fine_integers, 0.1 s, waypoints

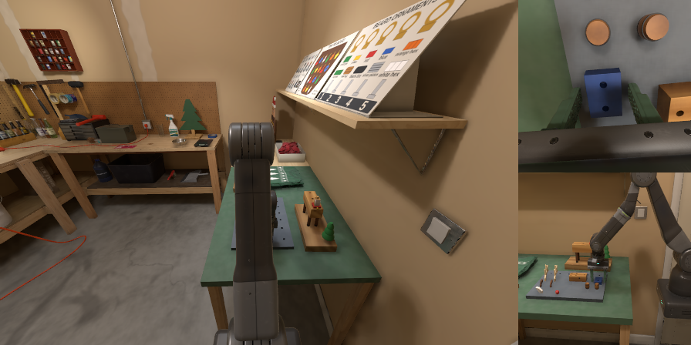R 501 -49 33, 1 0 -100, 100 1 1, 58. Base. Camera -77 -2 693, 88 -2 -47, -2 -100 0
50055,-4860,3310,22087,22288,57,5786,0,0,0

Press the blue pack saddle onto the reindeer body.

50018,-4863,3278,22088,22282,65,1786,34,-10,-4
